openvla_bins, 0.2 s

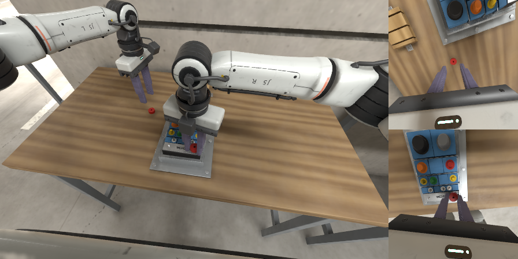R -1 55 466, 1 62 78, 92 30 -25, 27. L -184 -132 609, 1 63 78, -32 74 -59, 43. Base. Head 5 52. Camera 485, 0 -62 -78

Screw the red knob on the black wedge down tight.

127 128 128 129 167 177 83 128 128 128 128 128 128 86 128 128 128 128 128
